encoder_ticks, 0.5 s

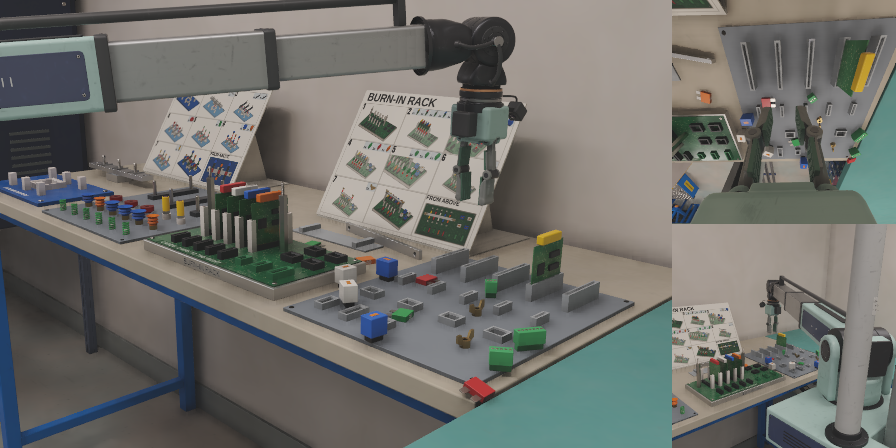R joints 28 94 191 197 1 -95 -28, 796 -393 147, 0 1 -100, 0 -100 -1, 30. Torso joints 679. Base. Camera -149 -1077 390, 67 70 -25, 73 -69 0
2366,3119,191,197,2055,970,1731,30,679,0,0,2048

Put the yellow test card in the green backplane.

2420,3106,233,239,2054,983,1677,30,679,0,0,2048
